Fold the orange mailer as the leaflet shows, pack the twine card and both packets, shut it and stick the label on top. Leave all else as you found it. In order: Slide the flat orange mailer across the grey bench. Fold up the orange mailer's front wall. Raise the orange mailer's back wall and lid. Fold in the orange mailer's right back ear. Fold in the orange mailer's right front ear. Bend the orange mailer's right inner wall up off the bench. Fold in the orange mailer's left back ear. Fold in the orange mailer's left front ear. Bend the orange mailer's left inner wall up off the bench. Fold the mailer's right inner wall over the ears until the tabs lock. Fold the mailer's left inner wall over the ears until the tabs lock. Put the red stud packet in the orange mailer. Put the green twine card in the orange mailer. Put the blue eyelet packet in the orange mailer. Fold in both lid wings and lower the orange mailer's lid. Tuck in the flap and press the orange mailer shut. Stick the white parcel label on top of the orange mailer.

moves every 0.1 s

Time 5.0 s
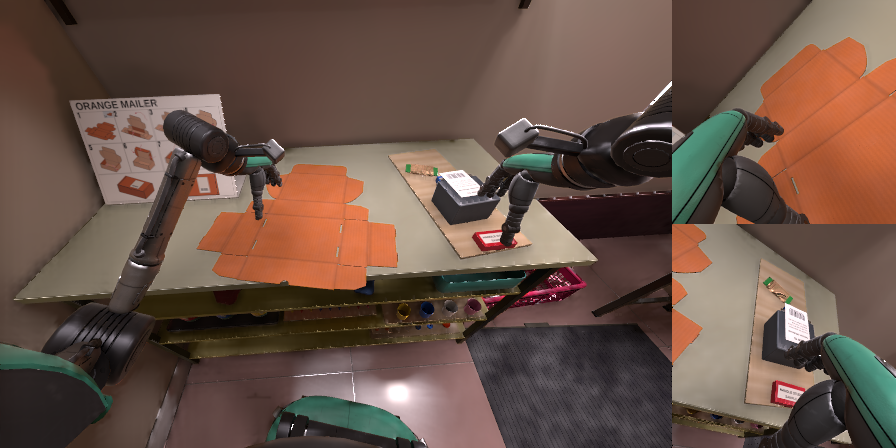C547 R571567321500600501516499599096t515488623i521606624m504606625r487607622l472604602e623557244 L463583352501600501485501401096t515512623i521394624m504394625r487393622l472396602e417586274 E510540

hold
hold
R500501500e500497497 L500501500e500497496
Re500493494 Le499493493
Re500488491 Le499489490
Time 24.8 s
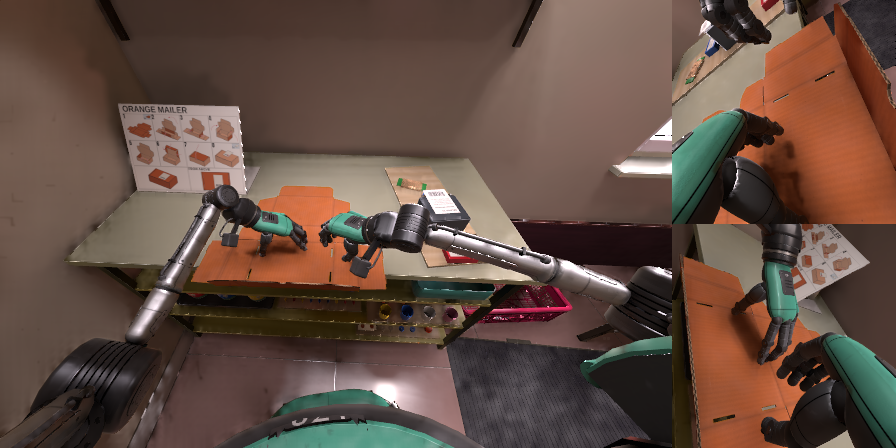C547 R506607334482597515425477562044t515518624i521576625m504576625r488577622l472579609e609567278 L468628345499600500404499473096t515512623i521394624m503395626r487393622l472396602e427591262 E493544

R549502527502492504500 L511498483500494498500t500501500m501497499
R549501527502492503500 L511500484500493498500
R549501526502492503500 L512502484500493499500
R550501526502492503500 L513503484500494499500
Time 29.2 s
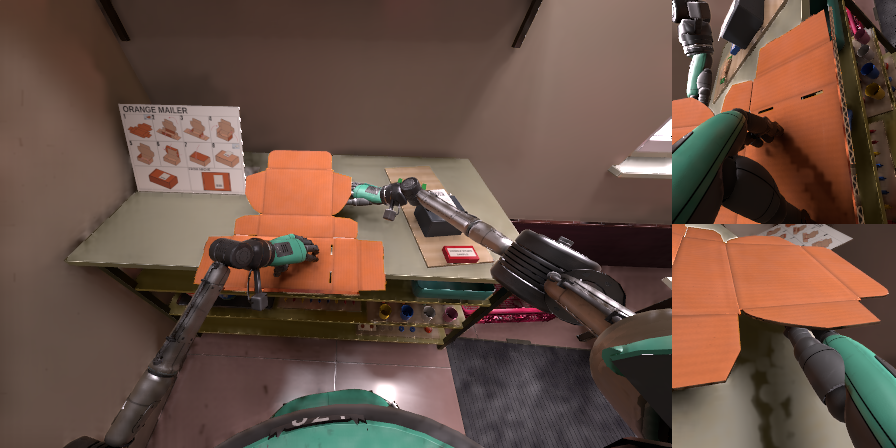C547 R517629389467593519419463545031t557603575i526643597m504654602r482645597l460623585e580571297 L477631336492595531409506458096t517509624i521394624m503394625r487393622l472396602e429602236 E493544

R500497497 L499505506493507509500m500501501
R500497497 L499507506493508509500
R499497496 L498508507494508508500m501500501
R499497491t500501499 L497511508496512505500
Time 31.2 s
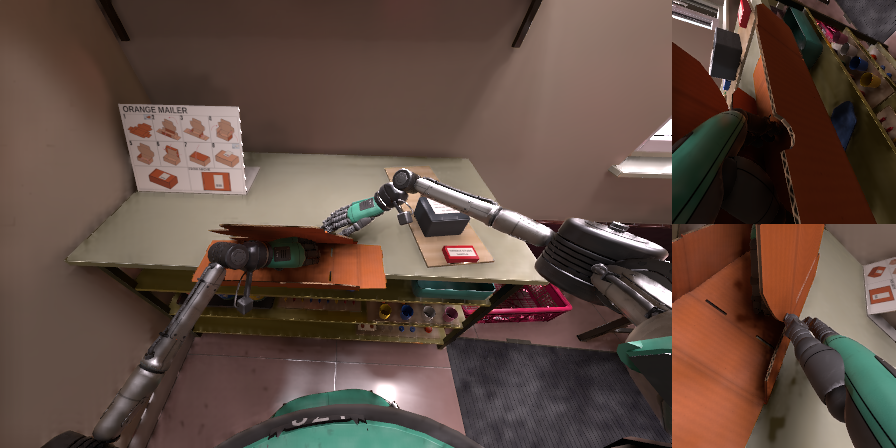C547 R519627358501600500400501502030t554604575i526643596m504654602r482645597l460623585e592563296 L476633340496585552401504485096t513514622i521393624m505394625r487393622l472396602e425600237 E493544

R499495485500499482500 L498510501504501501500t503494502
R498497491499499489500t506498500 Li503503501
R497500497500499495500t508498499 Lt504494502i504504501
R498502499500499499500t509498498 Lt505494502
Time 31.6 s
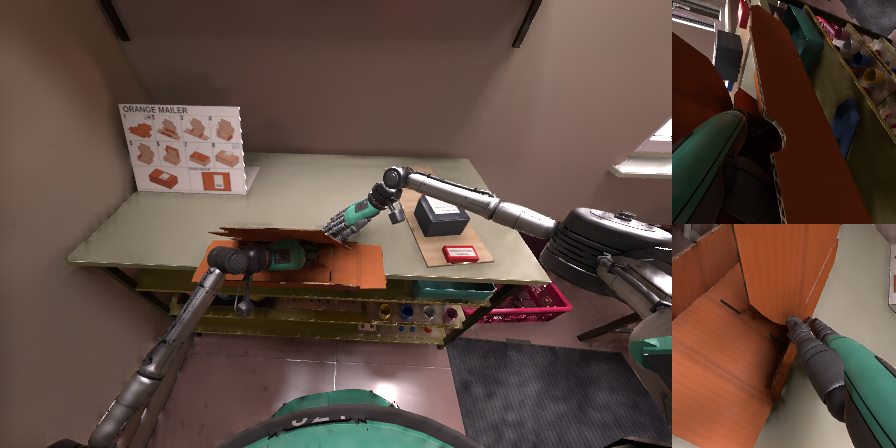C547 R520625356514599500401514503029t551605576i526644596m504654602r482645597l460623585e592560298 L476633340496584555401504486096t512514622i520392623m505394625r487393622l472396602e425601235 E493544

Rt510498498i501500501 Li504505502
Rt511497498 Lt506493503i504506503l499500500
R497501501500499500500t512496498i502499501 Li504507503
R500496509500500502500t513495497i502500500 Lt507493503
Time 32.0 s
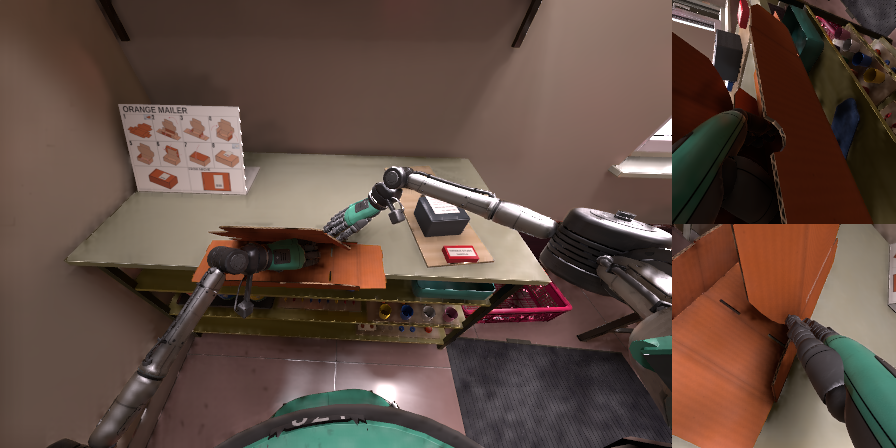C547 R520625356513599499401513503029t553604575i527644597m504654602r482645597l460623585e592560298 L476633340496584555401504486096t513514622i521393624m505394625r487393622l472396602e424601235 E493544

R502492519501500503500i502500500
R504495528501501504500t510497498i500499500 L498509503492501500500t507492503
R504501532501502505500t505499499i499499501 L498509504484501499500t507492503i504507502
R507509530500504505500t502500500i499500500e484502507 L498509505479501498500t508492503
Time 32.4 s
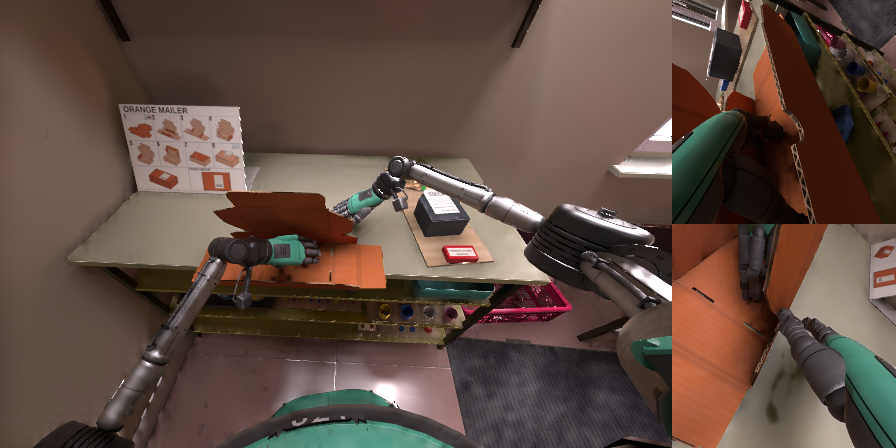C547 R522624366507600500400507505032t564601572i527643597m504654602r482645597l460623585e588560300 L476633340497590544401504486096t514513622i522393624m505394625r487393622l472396602e425600240 E493544

R511513524501507505500t500500501 L498509504480501498500
R523510513501510504500t499500501 L498506502486501498500
R534504502501513504500t493502502 L499503500t507491503i502508503
R538498491501516503500t492503501 L500499499t506491503
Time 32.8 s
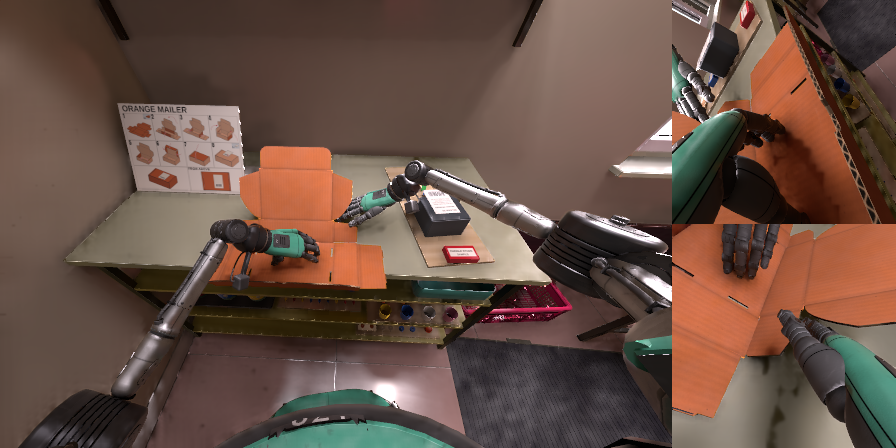C547 R532627370501600500402501521032t560602574i527644597m504654602r482645597l460623585e591561297 L476633340498595530401503485096t516512623i524395625m505394625r487393622l472396602e426598247 E493544

R535495484501518501500 L501495499498501499500i500507502
R532494480500518500500 L501492499494499498500i499505501
R529495480500518500500 L499491501489498498500t502496501i498498499
R519496484498518502500 L491493505487497499500t496504499i498494498e505493519
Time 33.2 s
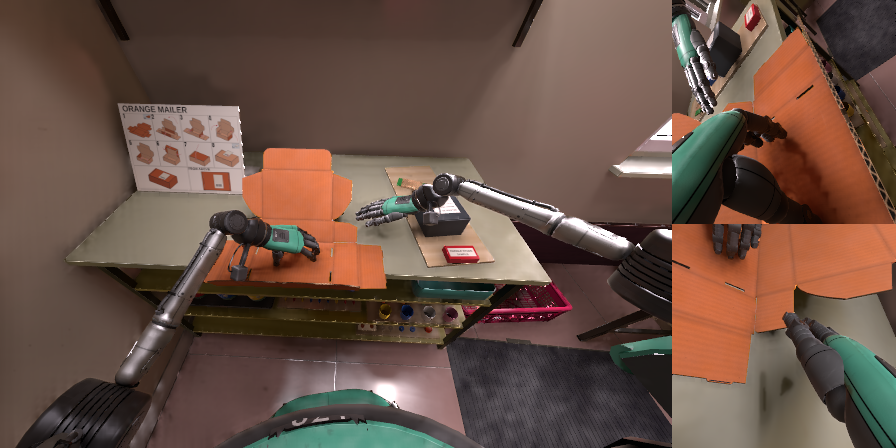C547 R544625362500600500411500545030t556604574i527644597m504654602r482645597l460623585e608558286 L475630340500598520401503484093t521505625i523399626m505394625r487393622l472396602e426596251 E493544

R507498489497517503500 L481496509486496500500t495507498i498494498
R495500494495517504500e506494496 L472500513486496501500t495507498
R486501497494516504500 L469502514486496501500
R482501499494516505500 L478507510491497501500
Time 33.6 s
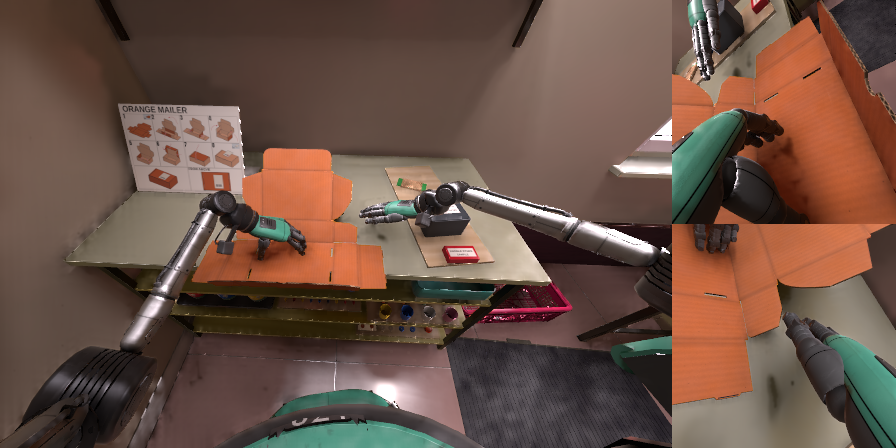C547 R542625360494600494424499565030t556604574i527644597m504654602r482645597l460623585e612556282 L464631344498600500403498478096t516512623i521395624m505394625r487393622l472396602e426592260 E493544

R481502498494516506500 L490513504
R483502497494517506500 L498515500
R484501497494515505500 L499515498
R488501499496510503500 L499515498m498500501
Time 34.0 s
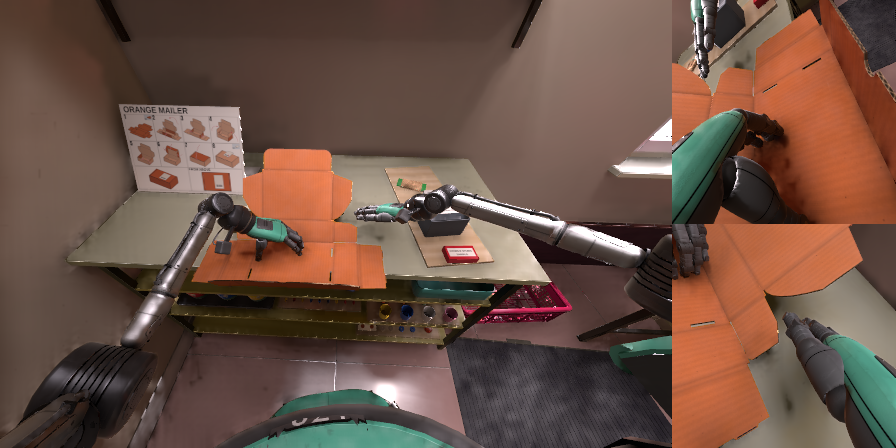C547 R534625359484598488440500580030t556604574i527644597m504654602r482645597l460623585e611557284 L463633346500600501403501477096t515512623i521395624m505393623r487393622l472396602e426591262 E493544

hold
hold
Lm498501503
hold
hold
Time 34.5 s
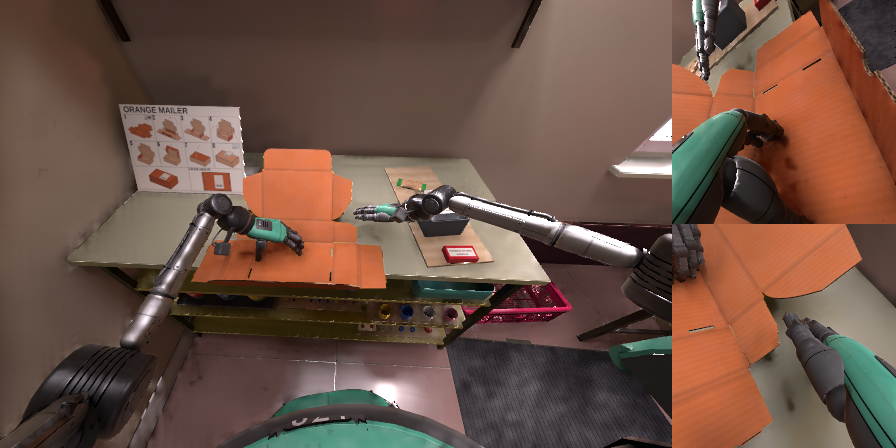C547 R534625359483598488441500581030t556604574i527644597m504654602r482645597l460623585e610558284 L463633346501600502403502477096t515513623i521395624m505394624r487393622l472396602e426591262 E493544

Rt503498502i500498502 Lm498500503
Rt519481512i498490510m500493506r500498502
Rt521452530i496479519m500479516r502490509l502497503 Lt500499500
Rt500424544i495471522m500464521r503481515l505493508
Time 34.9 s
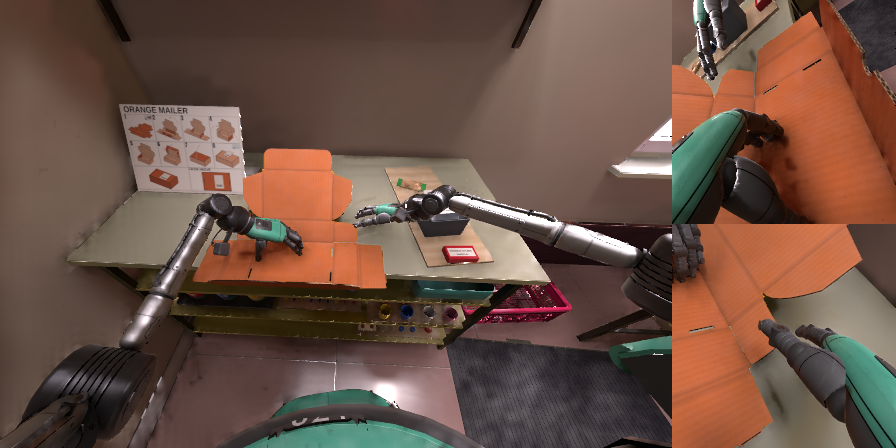C547 R534625359484598488441500581044t576576593i524630611m504640613r483639603l461621587e611557284 L463633346502600502403502477096t515512623i521395624m505393625r487393622l472396602e426591261 E493544

Rt457409540i496472517m500469515r504475517l509487513
Rt445428522m500477508r503473515l510485513
Rt457458505m500486502r502481509l507489509
Rt481480497m500491501r501489505l503494505 Lm497501502
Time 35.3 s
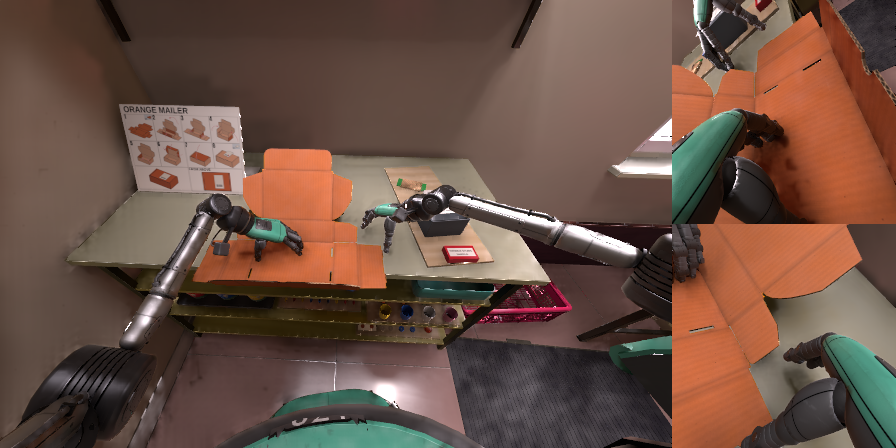C547 R534625359484598488441500581096t523493625i521603625m504609625r487610621l471606601e611557284 L463633346502600502403502477096t515513623i521395624m505393625r487393622l472396602e426591261 E493544

Rt490492497
Rt493496499i500503499 Lt500498500
Rr500499500
hold
Lt500497500
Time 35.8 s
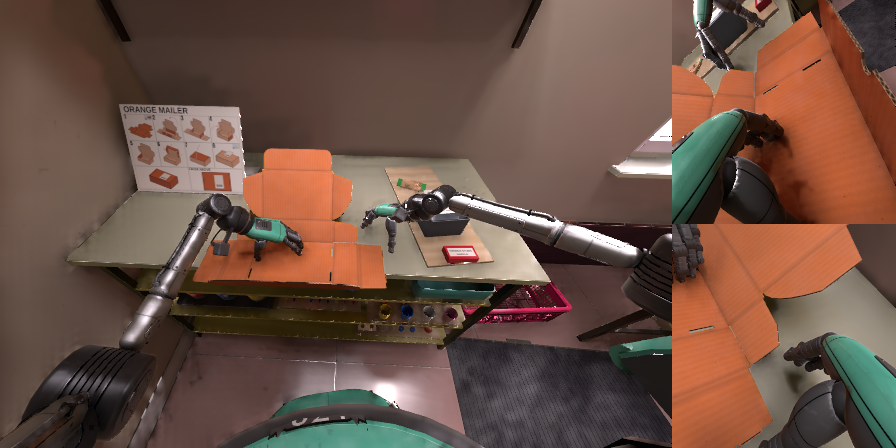C547 R534625359484598488441500581096t515487623i521604625m504606625r487607622l472604602e611557284 L463633346502600502403502477096t515512622i521395624m504393625r487393622l472396602e426591261 E493544

Lt500496501
hold
Lt501495501
hold
Lt501496501
hold
Lm497502502
hold
hold
hold
hold
Lm497502502
hold
hold
hold
hold
hold
hold
Lm497503502
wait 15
Lm497503501
hold
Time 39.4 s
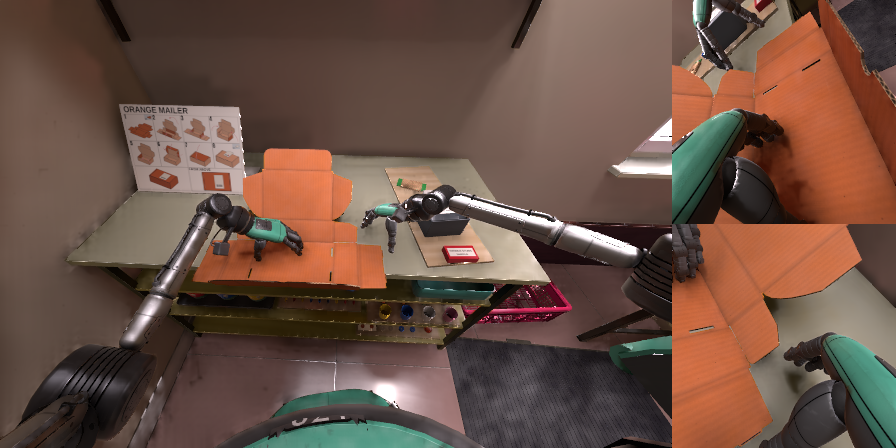C547 R534625359484598488441500581096t515487623i521604625m504606625r487607622l472604602e611557284 L463633346502600502403502478096t515511622i521395624m504393625r487393622l472396602e426591262 E493544

hold
R491508508499504502500t500510502i500495501m500494501r500495500l501497502
R482513513498509503500i500490500m500488500r500490500l501492504 Lm498504502
R474512510498512502500t500509501i500492500r500489500l501492504 Lm498504503
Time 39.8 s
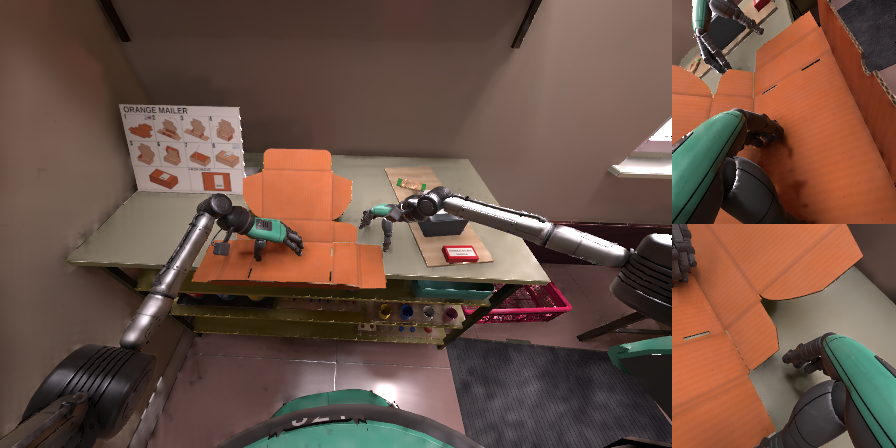C547 R530627361481597488446500584090t515494624i521598627m504601626r487602622l472601604e608560286 L463633346501600502403501478096t515511622i521395624m504393624r487393622l472396602e426591262 E493544

R473504500499513500500t500505500i500500499m500496500r500496500l500494503
R477489483501514497500t500501500i500502499m500499500r500497500l500501500
R483478469502516494500t500504500i500498500m500498500l500499501
R482476463503517492500t500509501i500493501m500495500r500493500l500494502
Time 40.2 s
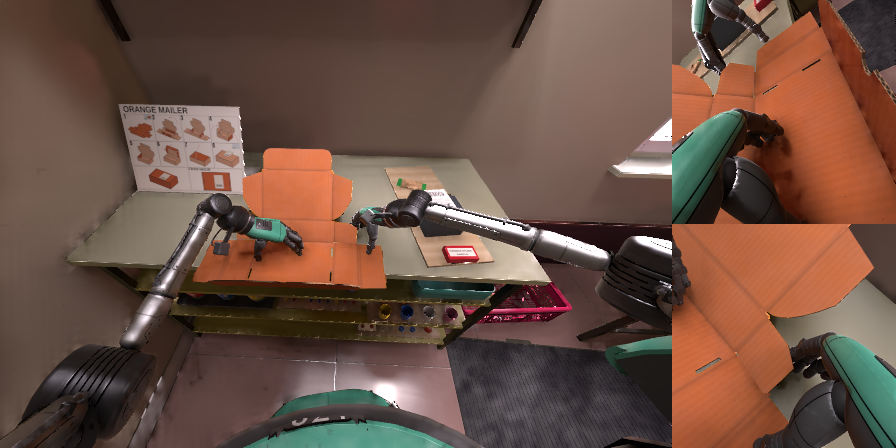C547 R522624355482598492464501593082t515499625i520596625m504595625r487595622l472598606e607561286 L463633346501600502403502478096t516511623i521395624m504394625r487393622l472396602e426591261 E493544

R475483464502517492500t500513501i500492501m500495500
R467490471502517491500t500498500i501500500m500501500r500501500l500501500e475513515
R461495479501517491500i501503499l500502499e461516523
R458500487500517491500i501505499e449518526
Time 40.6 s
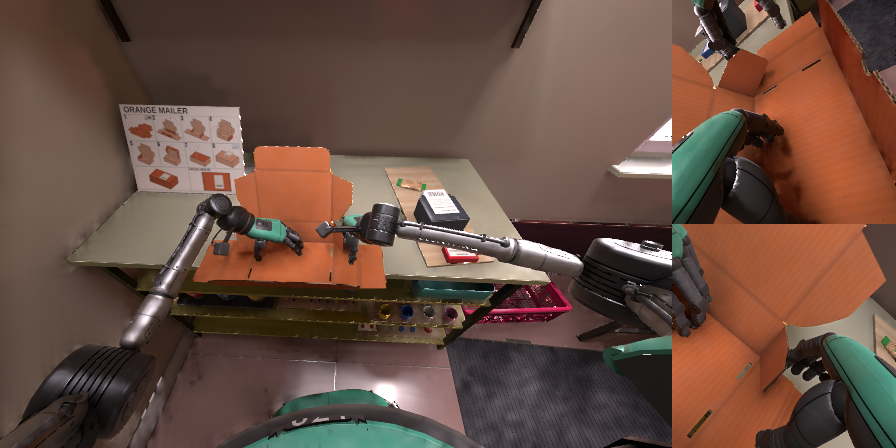C547 R510619343492600500488499599075t515503625i521593626m504593625r487593622l472594607e598566291 L463633346502600502403502478096t515511623i521395624m504394625r487393622l472396602e426591262 E493544

R459505494499516491500t500496499l500501500
R465508501499510494500i501501500l501500500
R476509503
R503508495500500499500l500501500 Lm497503503
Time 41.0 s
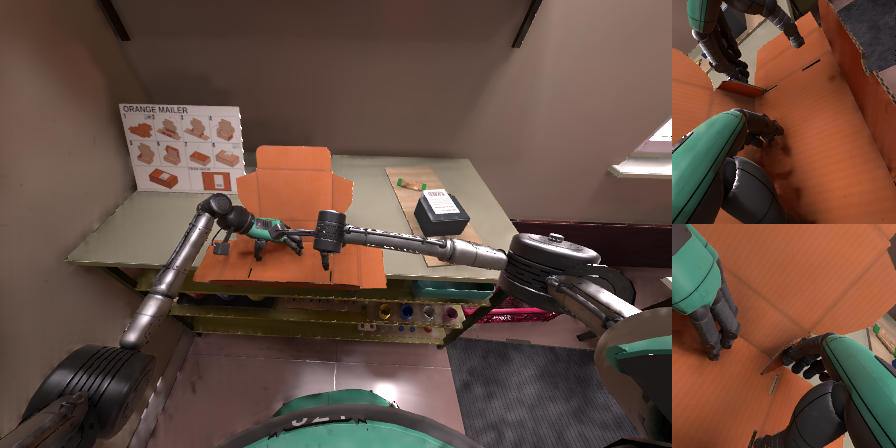C547 R497620341500600500503500600081t515499624i521596625m504594625r487595622l473594607e581571297 L463633346502600502403502478096t515511623i521395624m504393625r487393622l472396602e426591261 E493544

R528505485l499501500
R544499484500502500500i500499500
R548493489499504500500l500501500e543487483
R548489492499505500500e541482483
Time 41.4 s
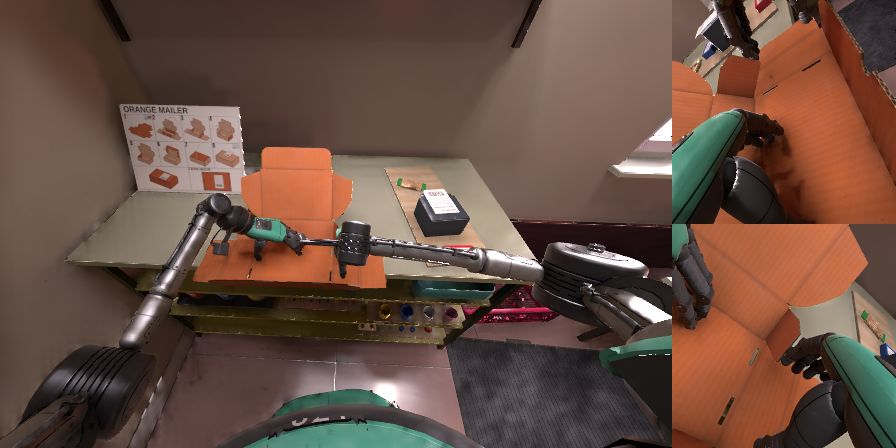C547 R511620336500600501506499600081t515499624i521595625m504594625r487595622l472595607e594570291 L463633346502600502403502478096t515510623i521395624m504394626r487393622l472396602e426591262 E493544

R544489490499505500500
R529498477499506500500l500501500
R510508468499507499500 Lm498503501
R487519477499505499500
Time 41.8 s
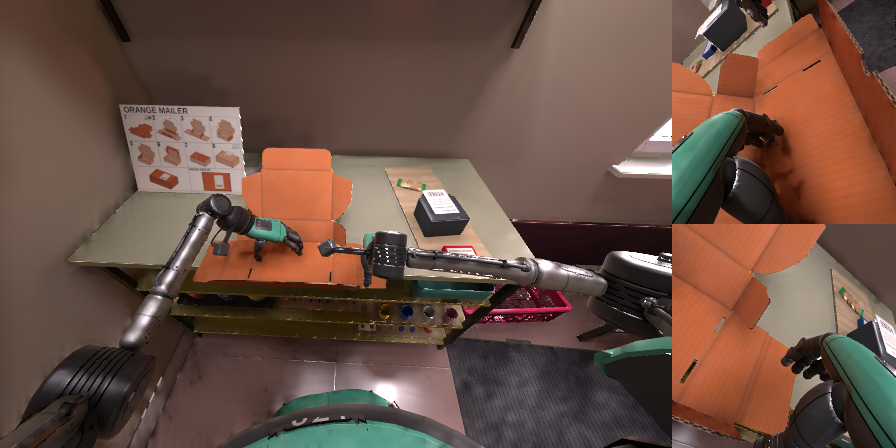C547 R524619327500600501514499599080t515499624i521595625m504594625r487595622l472596607e605567285 L463633346502600502403502478096t515510623i521395624m504394626r487393622l472396602e426591262 E493544

R473524498499503499500
R477515521e475510514
R489501534e485498514 Lm498502502
R492493539e488494514
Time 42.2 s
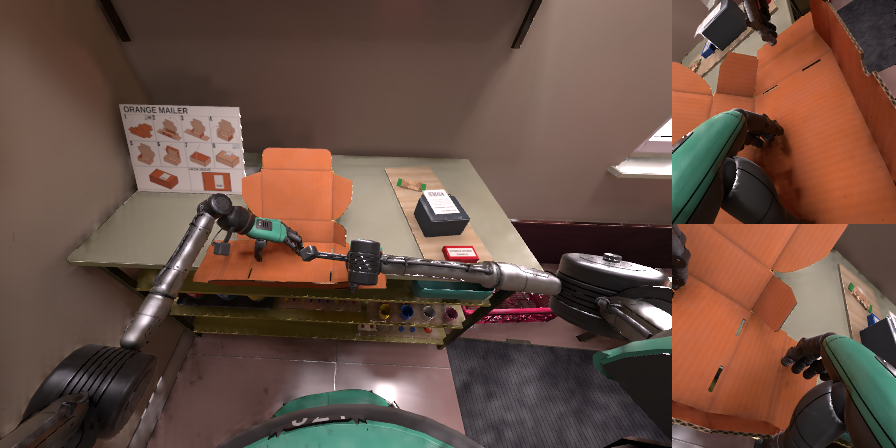C547 R516624331501600500517500599081t514498624i521595625m504594625r487595622l472596607e596571289 L463633346501600502403502478096t516510623i521395624m504394625r487393622l472396602e426591262 E493544

R487495535500499501500e483498514
R477498530500497501500e478500514
R469501524500494500500
R463503516500491500500t502501500
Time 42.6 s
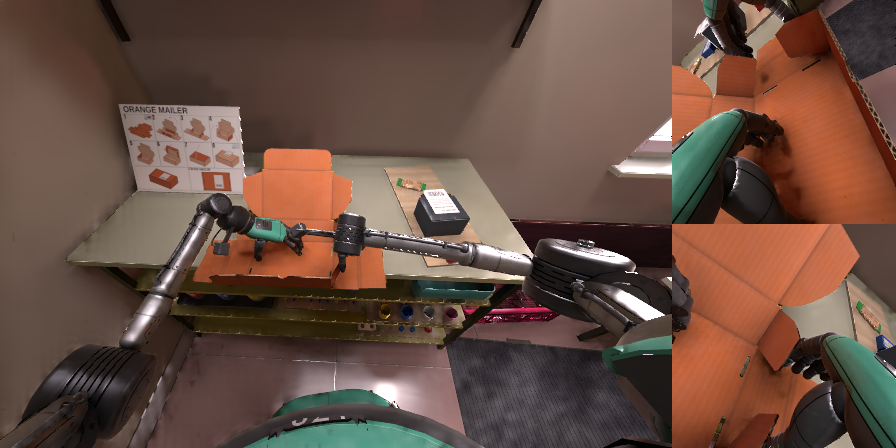C547 R508622342500600500513500599081t514498624i521595625m504594625r487595622l472596607e587571294 L463633346501600502403502478096t516510623i521395624m504394625r487393622l472396602e426591262 E493544

R462506509500490500500t502502501
R465508500500493500500
R474508495
R501502494502498501500
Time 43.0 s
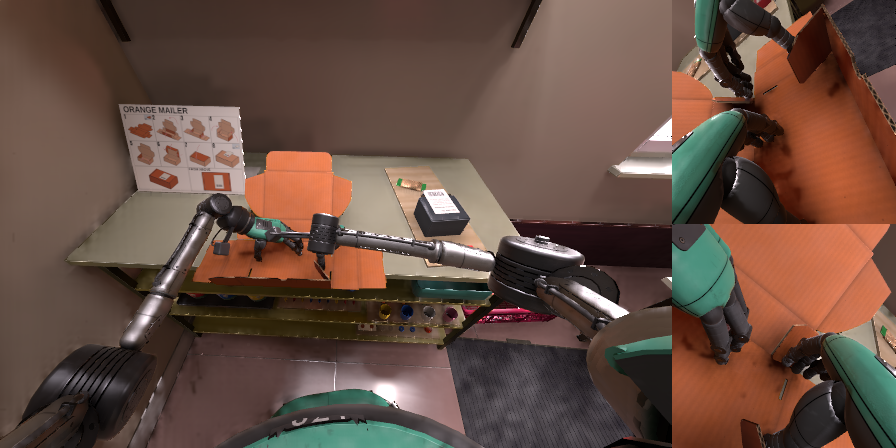C547 R494624343500600500503500600079t515500625i521595625m504594625r487595622l472596607e577573297 L463633346501600502403502478096t516510623i521395624m504394625r487393622l472396602e426591261 E493544

R528497496504497501500i500499501e532493492 Lt500498500
R539494494507494501500t501499500
R535493491510491500500
R530494487512490500500t500499499
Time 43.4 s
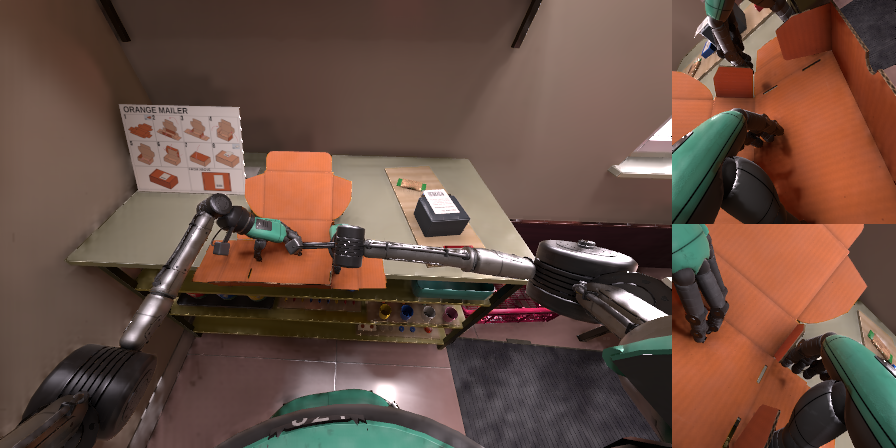C547 R506622340499600510495490599079t516500625i521594626m504594625r487595622l472596607e592570292 L463633346501600502403502478096t516510622i521395624m504394625r487393622l472396602e426591261 E493544

R526494488512490500500t499501500m500499500
R517497493507494501500t499506500i500498500m500498500
Rt499499500i500501499m500500501
Rm500501500 Lt500498501m498503503
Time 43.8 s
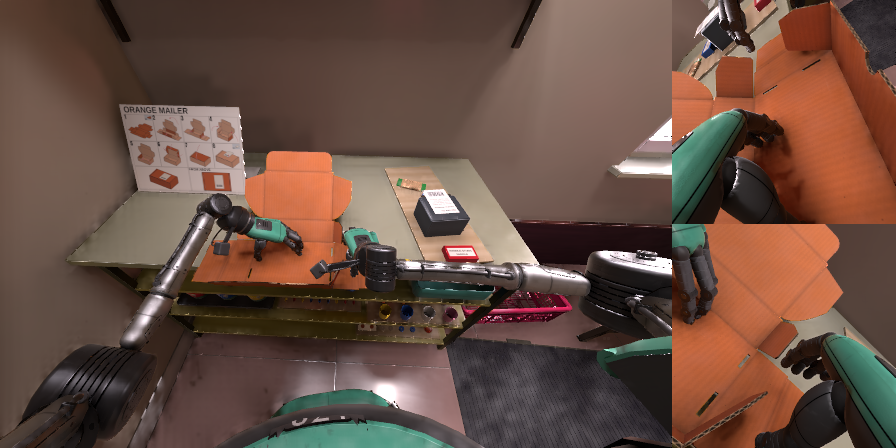C547 R513620336497598521486479597075t515503625i521593626m504593625r487595622l472596607e602567286 L463633346501600502403502477096t515510622i521395624m504394625r487393622l472396602e426591262 E493544

hold
R500501502
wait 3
Lt499498500m497502501
hold
hold
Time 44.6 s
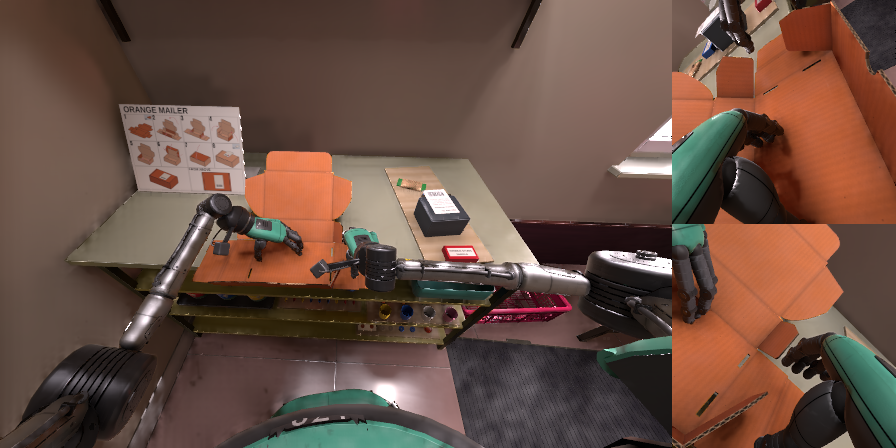C547 R514620336497598521486479597080t515500625i521595625m504594625r487595622l472596607e602567286 L463633346501600502403502477096t515510623i521395624m504394625r487393622l472396602e426591262 E493544

hold
Lm498502502
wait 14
R509503492506498501500t500504500i500494500m500495500r500495500l500498501
R517505482513497502500t500510500i500488500m500489500r500490500l500493503
R522507476516497503500t500511500i500487500m500488500r500488500l500491502
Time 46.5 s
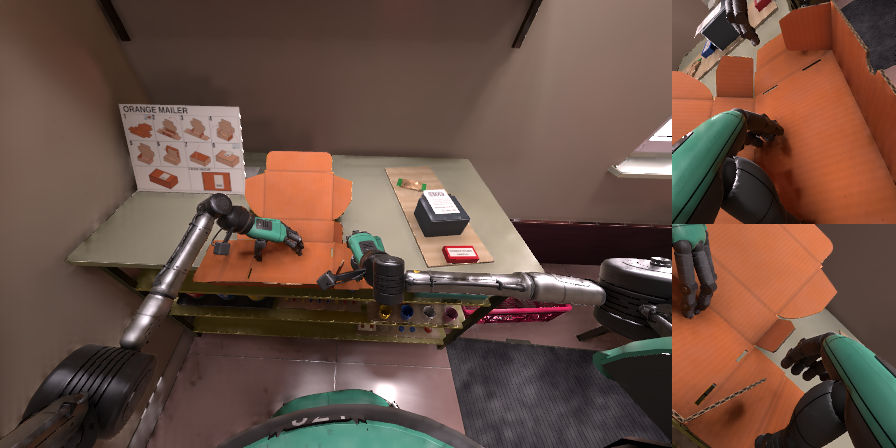C547 R517621333495596529485471594071t515503625i521589625m504590625r487590622l472594608e607567282 L463633345501600501403502477096t516510623i521395624m504393625r487393622l472396602e426591261 E493544

R522506477516497503500t500510500i500494500m500489500r500489500l500489502e523496474
R522507477516497503500t500503500i500495500m500495500r500495500l500495500e521494475
R522508478516497503500t500503500i500496500m500496500r500496500l500496500
R521512481516497503500t500503500l500497500 Lt500498500
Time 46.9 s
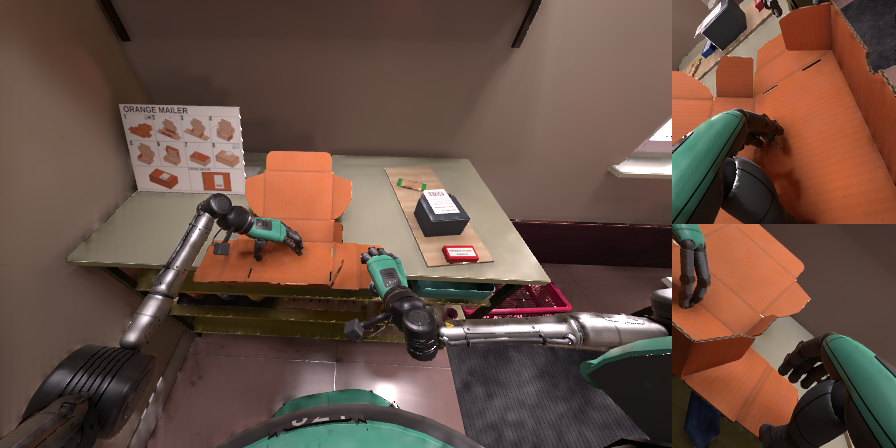C547 R526623324489586550483449584053t515512625i521580625m504580625r487580622l472584609e616565271 L463633346501600502403502477096t515510622i521395624m504394625r487393622l472396602e426591261 E493544

R520518485516496503500
R517528490515495503500i500498500m500499500
R515534495514494503500t501507499i500495500m500498500 Lt500498501m498502503
R508525499509495502500t500501500i501500500m499500500
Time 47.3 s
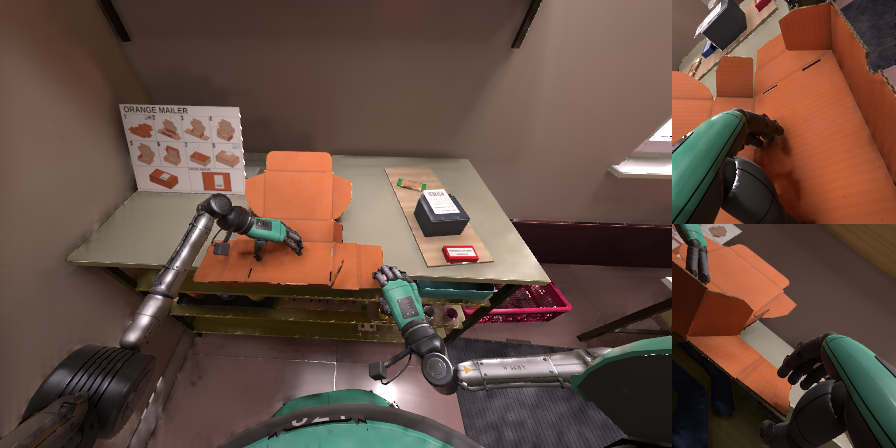C547 R533632320482573566480431570047t515515625i521577625m504578625r487579622l472581609e618568265 L463633346501600502403502477096t515510622i521395624m504393625r487393622l472396602e426591262 E493544

R503511501i500502500m500501500
Rm500501500
hold
Lm498502501
hold
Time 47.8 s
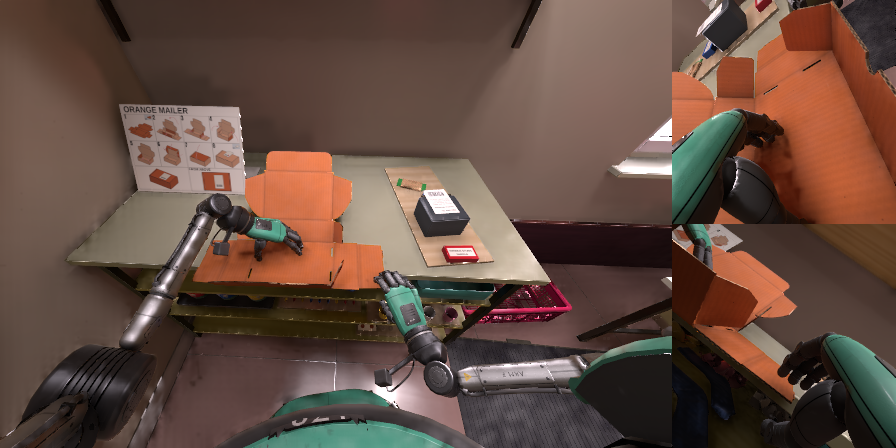C547 R533634319480570568479429567048t515516625i521578625m504578625r487579622l472581609e617569265 L463633346502600502403502477096t515510623i521395624m504394626r487393622l472396602e426591261 E493544

hold
Lm498501501
hold
R500501503
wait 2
